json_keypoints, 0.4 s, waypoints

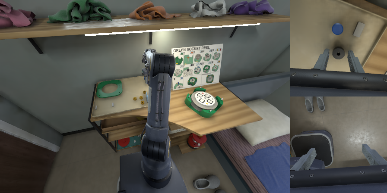R 328 -348 842, 0 0 -100, 0 -100 0, 110. L 148 700 806, 0 0 -100, 97 26 0, 43. Base. Head 78 47. Camera -13 79 1309, 14 67 -73, 98 -20 0
{"right": {"points": [328.5, -347.9, 962.0, 328.3, -282.8, 842.0, 328.3, -412.8, 842.0]}, "left": {"points": [147.8, 700.4, 925.9, 178.5, 708.7, 805.9, 117.2, 692.3, 805.8]}, "base": [0.0, 0.0, 0.000], "head": [1.370, 0.821]}

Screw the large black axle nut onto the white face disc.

{"right": {"points": [328.4, -348.2, 961.9, 328.3, -283.1, 842.0, 328.2, -413.1, 841.8]}, "left": {"points": [147.3, 700.3, 919.0, 158.6, 703.5, 799.1, 136.0, 697.5, 799.0]}, "base": [0.1, 0.0, 0.000], "head": [1.369, 0.821]}
